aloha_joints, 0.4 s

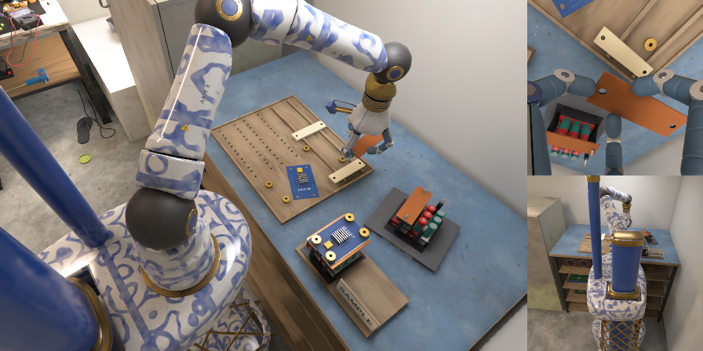R joints -38 50 -64 93 49 69 -44, 556 -23 984, 0 1 -100, 99 11 0, 42, tips 0 -30 134, 26 12 133, -26 13 133. Torso joints 568. Base. Camera 16 -317 1597, 38 48 -79, 79 -61 2
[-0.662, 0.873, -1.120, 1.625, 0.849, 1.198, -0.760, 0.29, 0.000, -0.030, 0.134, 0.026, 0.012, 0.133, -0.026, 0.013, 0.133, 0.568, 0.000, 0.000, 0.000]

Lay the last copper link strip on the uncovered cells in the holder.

[-0.435, 0.876, -1.087, 1.584, 0.839, 1.193, -0.986, 0.19, 0.000, -0.030, 0.133, 0.019, 0.012, 0.130, -0.019, 0.011, 0.131, 0.568, 0.000, 0.000, 0.000]
